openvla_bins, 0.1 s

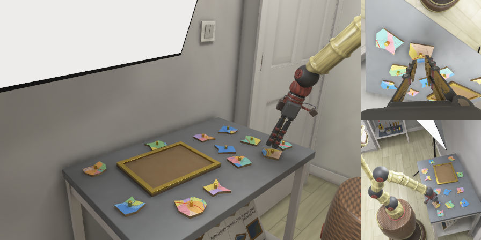R 367 82 1119, -29 86 42, -29 34 -90, 24. Base. Camera 529, 1 -94 -35

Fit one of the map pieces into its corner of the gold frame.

129 132 129 128 128 128 47 128 128 128
